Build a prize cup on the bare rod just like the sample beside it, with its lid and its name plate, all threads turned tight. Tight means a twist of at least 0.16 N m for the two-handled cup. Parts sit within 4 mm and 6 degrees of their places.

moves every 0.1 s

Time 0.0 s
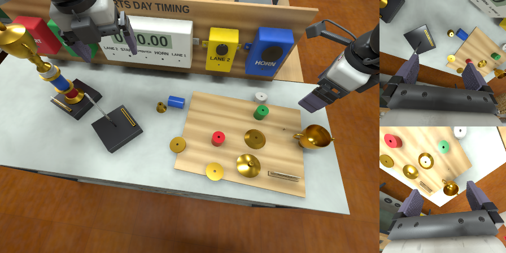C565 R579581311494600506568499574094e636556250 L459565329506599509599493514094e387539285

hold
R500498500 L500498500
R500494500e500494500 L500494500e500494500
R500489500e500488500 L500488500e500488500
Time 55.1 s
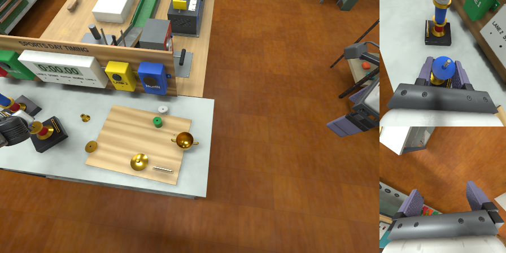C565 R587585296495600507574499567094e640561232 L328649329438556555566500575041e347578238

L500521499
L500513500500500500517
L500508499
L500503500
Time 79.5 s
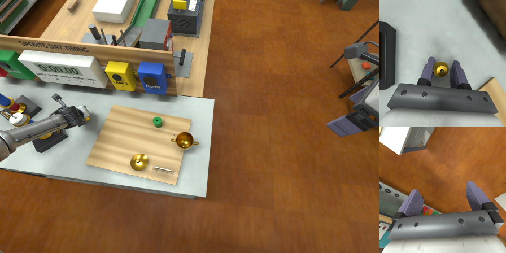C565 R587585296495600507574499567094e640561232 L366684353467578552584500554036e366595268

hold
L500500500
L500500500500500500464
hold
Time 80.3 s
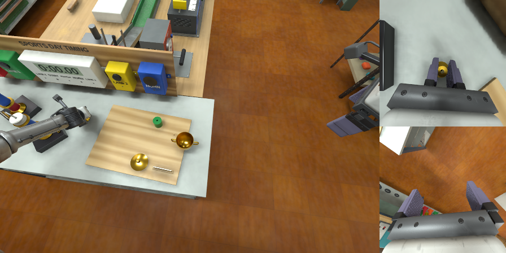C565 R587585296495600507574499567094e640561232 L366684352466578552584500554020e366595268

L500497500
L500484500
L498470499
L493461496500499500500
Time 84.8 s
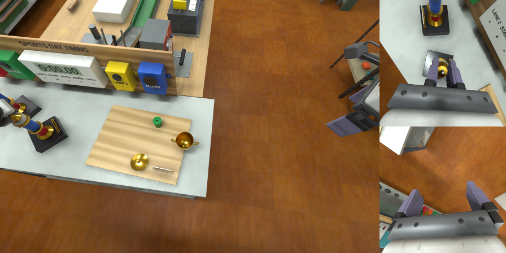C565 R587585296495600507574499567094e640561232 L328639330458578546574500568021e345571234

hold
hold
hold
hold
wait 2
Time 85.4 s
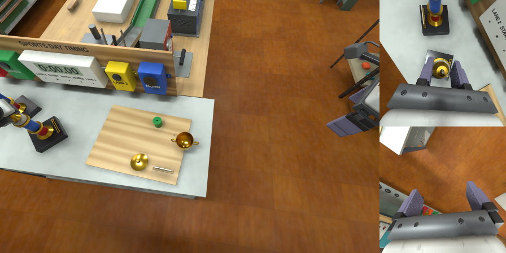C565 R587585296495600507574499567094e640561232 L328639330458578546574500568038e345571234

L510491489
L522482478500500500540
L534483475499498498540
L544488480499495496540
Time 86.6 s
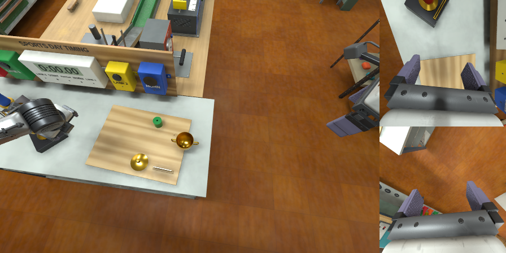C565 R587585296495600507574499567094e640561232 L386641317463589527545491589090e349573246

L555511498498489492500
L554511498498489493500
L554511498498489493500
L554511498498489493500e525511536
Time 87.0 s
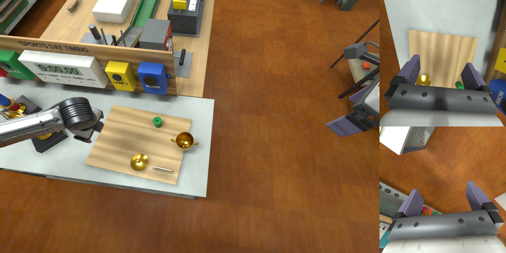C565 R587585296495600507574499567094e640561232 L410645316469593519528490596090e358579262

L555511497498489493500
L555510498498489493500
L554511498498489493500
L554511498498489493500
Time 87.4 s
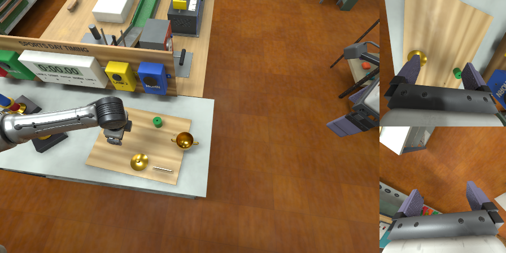C565 R587585296495600507574499567094e640561232 L434650315476596511510491599090e371585276

L554510498499489493500
L554510498499489493500e535515524
L555511498498489492500e537515522
L555511498498489492500e537517519
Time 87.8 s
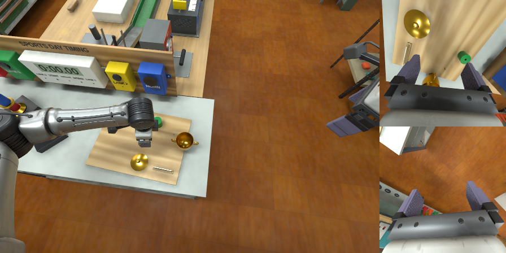C565 R587585296495600507574499567094e640561232 L458655314485599505492493599090e386592287

L555510498498489493500
L555510498498489493500
L553510498499489493500
L550509498499490493500
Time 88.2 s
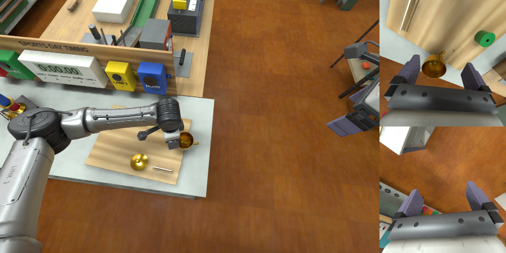C565 R589585294495600507575499566094e641561231 L484659313495600501475498597090e405600294

L540508499499492495500
L530505500499494496500
L515502499
L504501499
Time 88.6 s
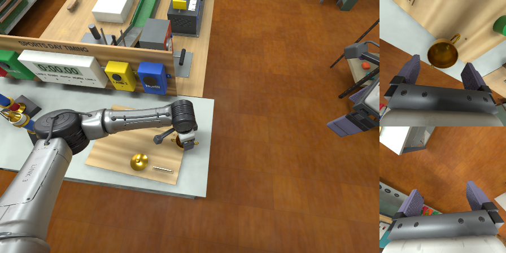C565 R589585294495600507575499567094e641561230 L495661312500600499468500595090e415605295

hold
hold
L500513500501501500500
L499526500501502500500
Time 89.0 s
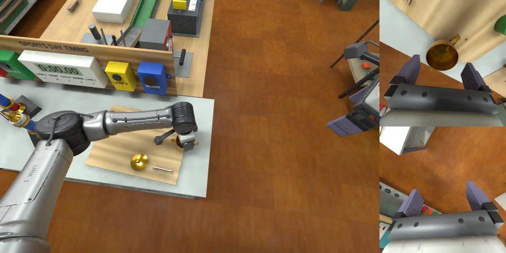C565 R589585294495600507575499567094e641561230 L495665312500600500470500595090e416606294

L500528499500502500500e503509496
L500523500
L500513501
hold
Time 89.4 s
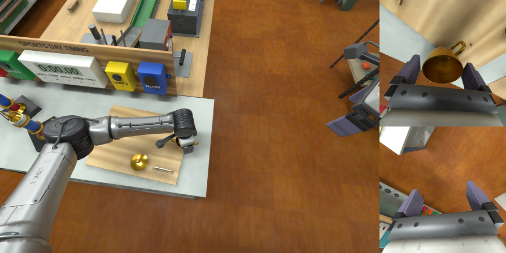C565 R587585296495600507574499567094e640561232 L493673312500600500470500595090e416610293

hold
L500499500500500500460
L500500500500500500460
L500500500500500500460
hold
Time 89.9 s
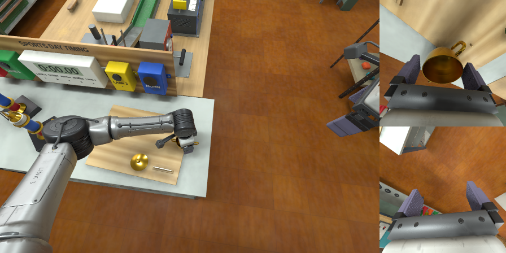C565 R587585296495600507574499567094e640561232 L493673312500600500470500595086e416610293

hold
L500500500500500500460
L500500500500500500460
L500500500500500500490
L500500500500500500490
L500500500500500500490
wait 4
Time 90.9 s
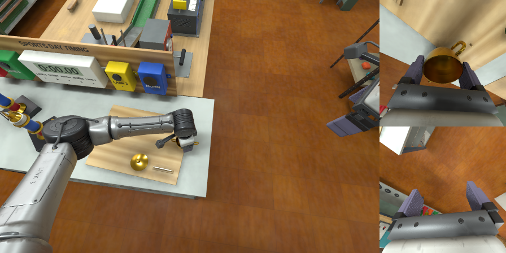C565 R587585296495600507574499567094e640561232 L493673312500600500470500595074e416610293

L499485500
L495470501
L483466503
L469471504499499500500
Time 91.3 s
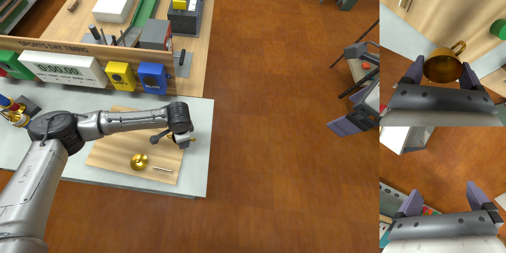C565 R587585296495600507574499567094e640561232 L488662313500600500470500595074e411605294

L457477505499495500500
L450482506500489500500
L447484506500482500500e454485483
L447485506500477500500e457484481
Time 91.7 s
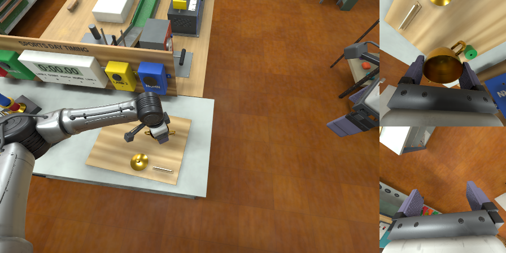C565 R587585296495600507574499567094e640561232 L466654316500600500451500587074e392599288

L448484507500475500500
L448483506500475500500
L448484506500476500500
L447484506499476500500
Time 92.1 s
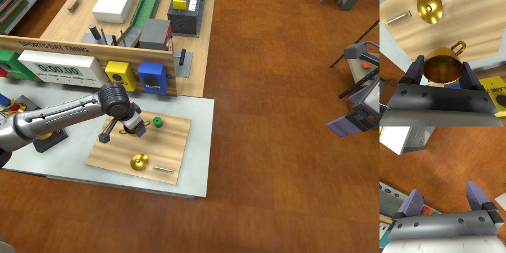C565 R587585296495600507574499567094e640561232 L446647318500600500425500566074e375593278

L447484507499475501500
L447484507500475501500
L448484506500475500500
L447484506500475500500e477481475
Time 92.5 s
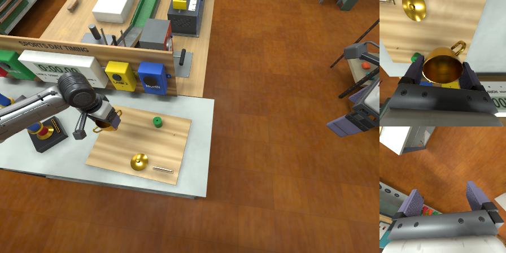C565 R587585296495600507574499567094e640561232 L419639321500600499404501528074e362586266

L448484506500475501500
L448483507500475501500
L448484506500475500500
L447484506500475500500
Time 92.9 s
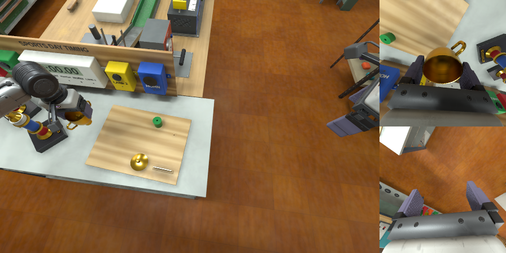C565 R587585296495600507574499567094e640561232 L396632324500600499401500490074e354579256

L447484507500475500500
L448484507500476501500
L448483506500476501500
L448483506500475501500
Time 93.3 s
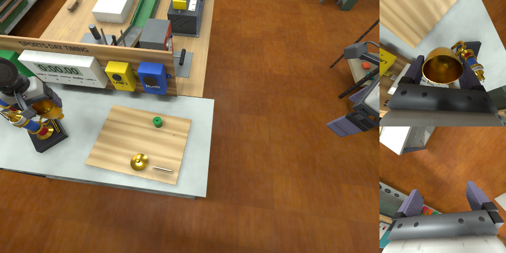C565 R587585296495600507574499567094e640561232 L373625327500600499411500454074e351576250

L448483507500475500500
L448484507501475500500
L447485506501475501500
L447486506500476501500
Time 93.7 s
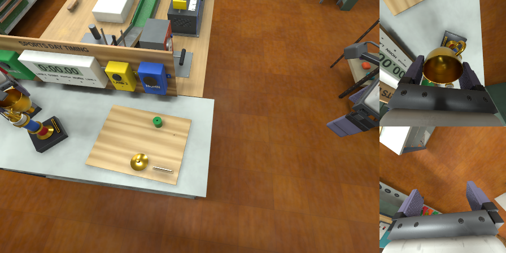C565 R587585296495600507574499567094e640561232 L353619330501600500432500427074e350574248

L447488507500479501500e504495510
L447491508500483501500
L446494508500487501500
L450499507500491501500
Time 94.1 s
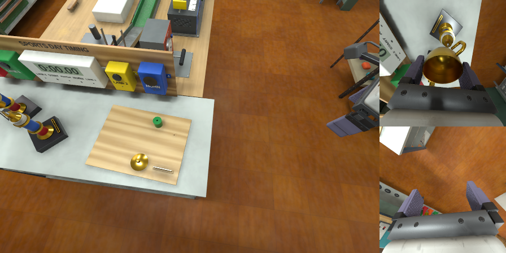C565 R587585296495600507574499567094e640561232 L329615333501600499454500411074e353573255

L459501506500495501500
L470502504500499501500
L485501503
hold
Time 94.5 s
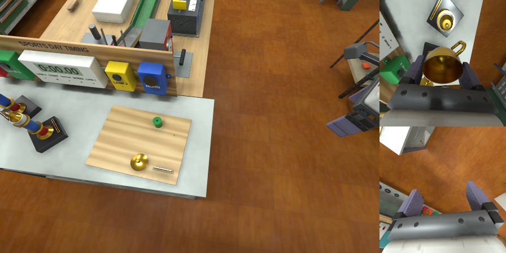C565 R587585296495600507574499567094e640561232 L315616334500600499458500409074e360572266

hold
hold
hold
hold
L510501496500501500500
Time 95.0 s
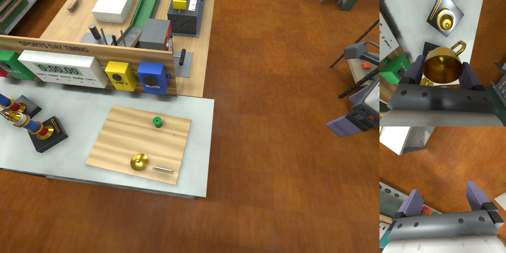C565 R587585296495600507574499567094e640561232 L315616335500600499458499409074e360572266

L521501491
L525501487500501500500
L525500489500502499500
L521501491
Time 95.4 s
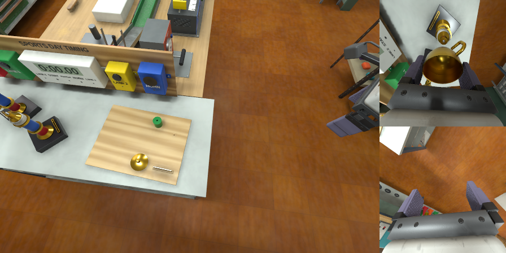C565 R587585296495600507574499567094e640561232 L326616330500600499456499410074e352573253

L516503493
L509506496
L503507499
L500507500
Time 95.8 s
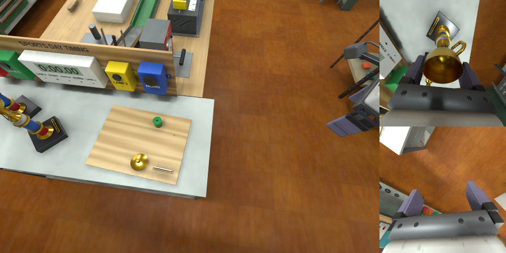C565 R587585296495600507574499567094e640561232 L330619328500600499456499410074e350574249

L499506500
L500504500
hold
hold
hold
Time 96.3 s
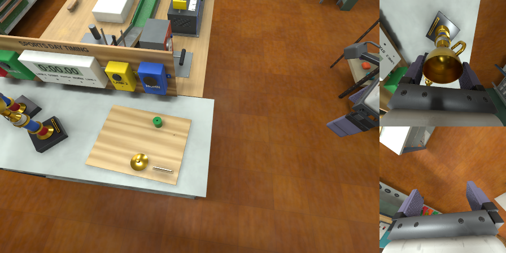C565 R587585296495600507574499567094e640561232 L330621328500600499456499410074e350574249

L500502500
L500504500500503500500
L500504500500514500500
L499502500500526500500
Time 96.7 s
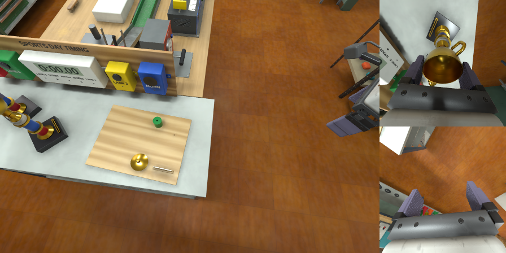C565 R587585296495600507574499567094e640561232 L330622328500600499443500418074e350574249

L499502501500539500500e500496502
L499502501500549500500
L499502501500553500500
L500502501500553500500
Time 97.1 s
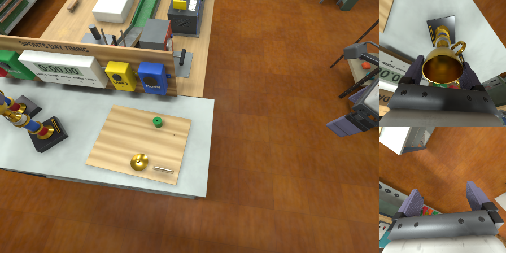C565 R587586296495600507574499567094e640561232 L330622328500600499403500476074e350573249

L500502501500553500500
L500502501500553499500
L500502501500553499500
L500502501500553499500
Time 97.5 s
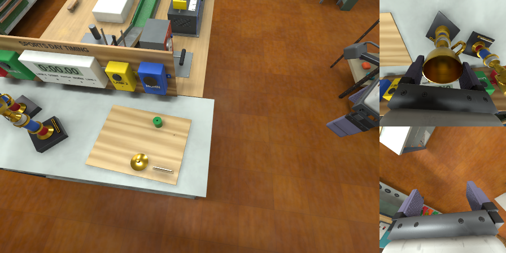C565 R587585296495600507574499567094e640561232 L329622328500600500415500552074e350574249

L500502501500553499500
L500502501499553499500
L501502501499553499500
L501502501499552499500e501498502
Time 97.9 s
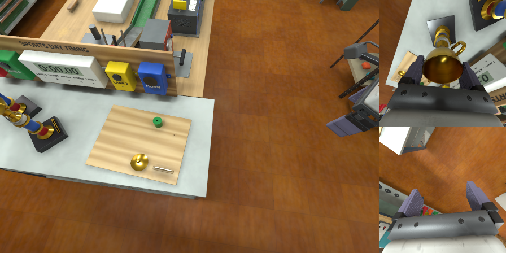C565 R587585296495600507574499567094e640561232 L329622328500600500478500597074e350574249

L501502501499545499500
L501502501499534500500
L501502500499519500500
L501502500499507500500
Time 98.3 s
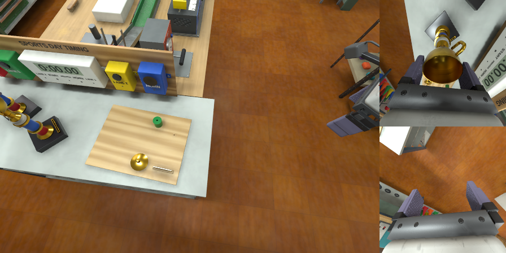C565 R589585294495600507575499566094e641561231 L331621329500600500520500598074e351573250

hold
hold
L500500500500500500500
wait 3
L500500500500500500512
hold
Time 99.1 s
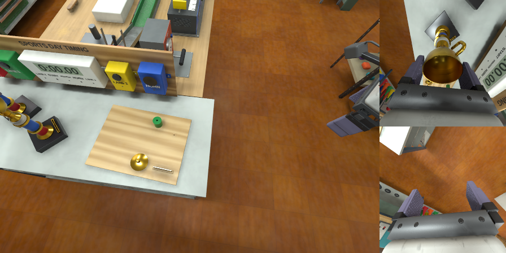C565 R589585294495600507575499567094e641561231 L331621329500600500520500598074e351573250

hold
hold
L500498500
L501492500
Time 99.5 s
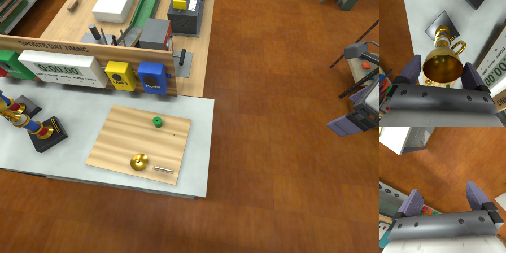C565 R589585294495600507575499567094e641561231 L331621329500600500520500598086e351573250

L501487500
L501485500
L507488501499500500460
L518494503499500500460
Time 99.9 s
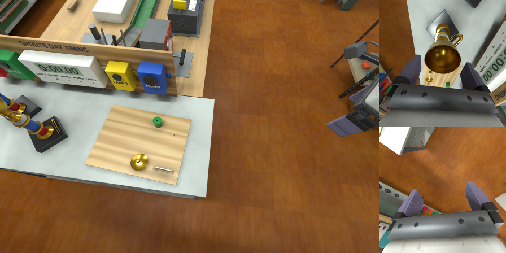C565 R589585294495600507575499567094e641561230 L334615330500600500520500598085e351572250

L526499505500501500460
L529500505500500499460
L528500505500500499460
L521500504500500500460
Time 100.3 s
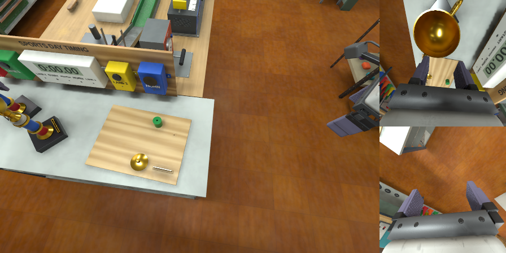C565 R589585294495600507575499566094e641561231 L346615332500600500521500598050e351572250

L514500502500500500460
L506500501500500500460
L501500500500500500461
hold
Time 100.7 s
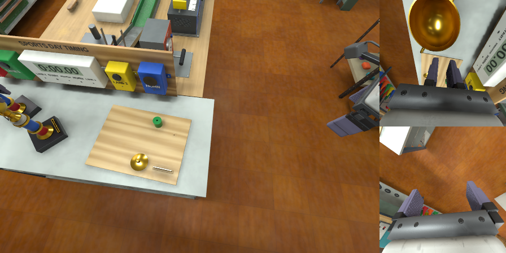C565 R589585294495600507575499567094e641561230 L348615332500600500520500598016e351572250

hold
hold
hold
hold
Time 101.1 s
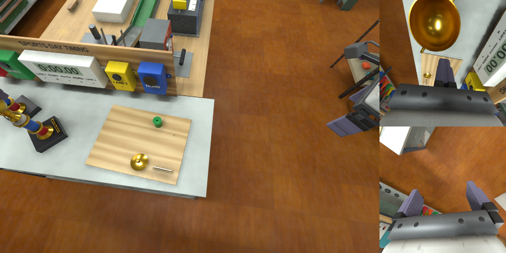C565 R589585294495600507575499567094e641561230 L348615332500600500521500598000e351572250

L500507501
L500513500
L501515498
L501513495
